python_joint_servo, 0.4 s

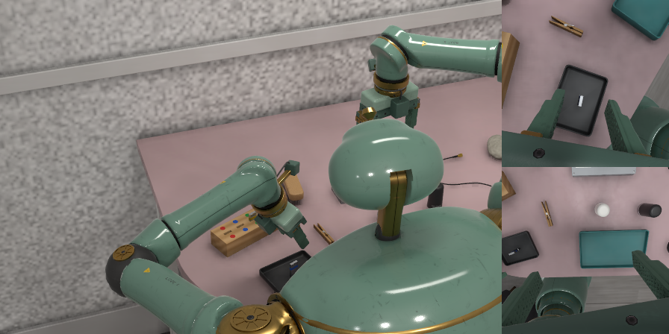R joints 158 46 -131 101 -90 104 -173, 508 -286 269, 0 0 -100, 0 -100 0, 110. L joints 94 19 -77 105 106 -89 30, 491 -54 120, 7 -44 -89, -98 -17 1, 50. Torso joints 191. Camera -591 619 1206, 72 -38 -58, -48 -88 -2
right.servo_j([2.763, 0.810, -2.291, 1.754, -1.562, 1.819, -3.011])
right.gripper.move(0.110)
left.servo_j([1.637, 0.333, -1.343, 1.829, 1.857, -1.554, 0.523])
left.gripper.move(0.050)
torso.move(0.191)

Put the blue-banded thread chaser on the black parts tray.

finish()
